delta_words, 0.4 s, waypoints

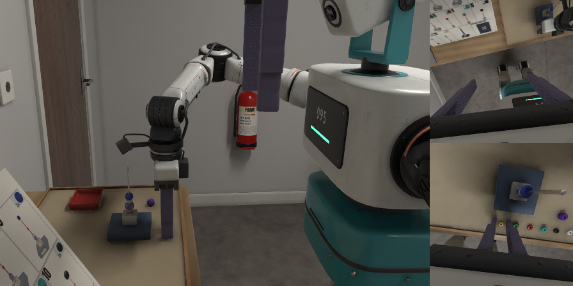R -94 430 758, 0 100 0, -12 0 99, 24. L 58 83 505, 0 100 0, -5 0 100, 128. Base. Camera 453, 1 29 96, 100 -2 0

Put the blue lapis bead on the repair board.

R up 9 tipaway 0 close 1 B500500500
